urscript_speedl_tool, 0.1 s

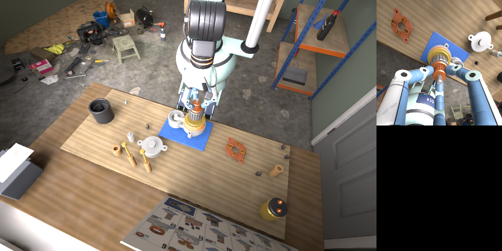R 47 445 403, 0 100 -3, -94 1 35, 27, tips 0 -22 146, 19 11 146, -18 11 146. Base. Camera 1438, 3 82 57, 100 -4 0

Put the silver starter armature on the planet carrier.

speedl(in_tool([0.004, 0.000, -0.076, 0.00, 0.00, 0.00]), a=5)
rq_move(206)
set_thumb([0.000, 0.000, 0.000])
set_index([0.000, 0.000, 0.000])
set_middle([0.000, 0.000, 0.000])
set_base([0.000, 0.000, 0.00])
